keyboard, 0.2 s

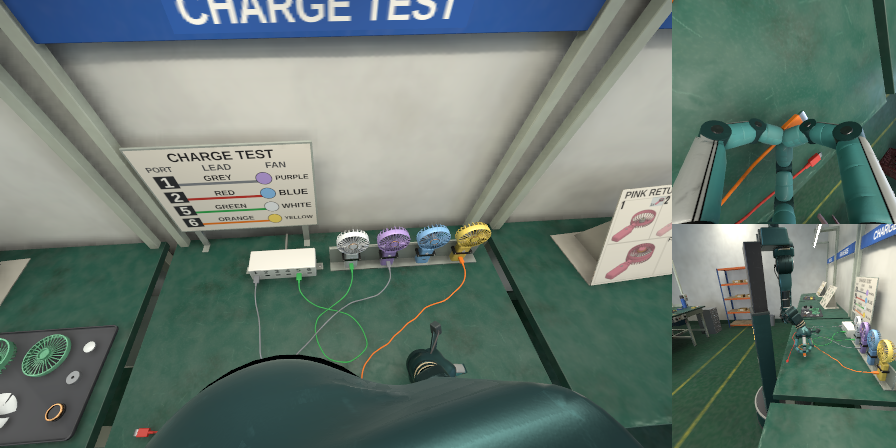R 257 729 112, 52 85 9, 56 -26 -78, 1, tips 0 -9 136, 6 3 134, -9 5 137. Base. Head -28 52. Camera 764, 0 78 62, 100 0 0

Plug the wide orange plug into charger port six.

> r1 x1 thumb 0 1 0 index 0 -1 0
